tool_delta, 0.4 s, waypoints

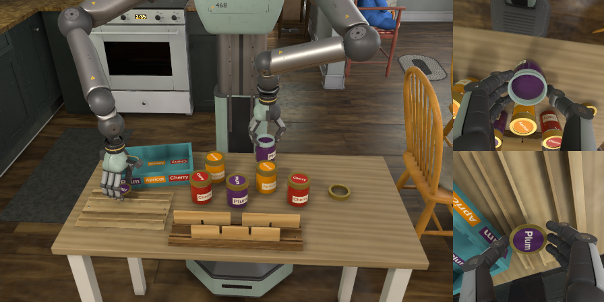R -354 847 1075, -1 100 -4, -34 -4 -94, 62, tips 0 -41 145, 23 37 147, 0 39 147, -23 38 147. L 128 781 1265, 0 100 0, 100 0 -3, 57, tips 0 36 144, 23 -31 146, 0 -38 147, -23 -31 146. Base. Camera 1703, -1 55 84, 100 2 0

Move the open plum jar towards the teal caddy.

R499500500500500500498t500501500i500499500m500499500r500499500 L524455522500500488485t500465487i500518495m500526495r500518495 B500500500
